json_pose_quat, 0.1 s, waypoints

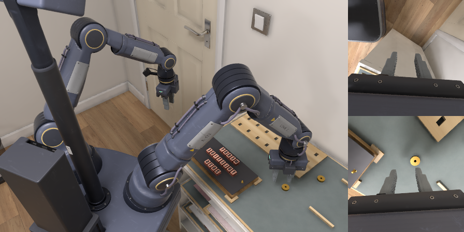R 288 -538 78, 1 0 -100, 32 -95 0, 38. L 470 -33 109, 0 -1 -100, 100 -3 0, 36. Base. Camera -423 -508 984, 65 33 -68, 41 -91 -5
{"right": {"position": [0.288, -0.538, 0.078], "rotation": [0.000, -0.987, -0.162, -0.003], "gripper": 0.038}, "left": {"position": [0.470, -0.033, 0.109], "rotation": [0.003, 0.718, 0.696, -0.003], "gripper": 0.036}, "base": [0.000, 0.000, 0.000]}

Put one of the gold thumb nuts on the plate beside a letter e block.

{"right": {"position": [0.297, -0.554, 0.072], "rotation": [-0.001, -0.922, -0.388, -0.002]}, "left": {"position": [0.469, -0.033, 0.109], "rotation": [0.003, 0.720, 0.694, -0.002]}, "base": [0.000, 0.000, 0.001]}
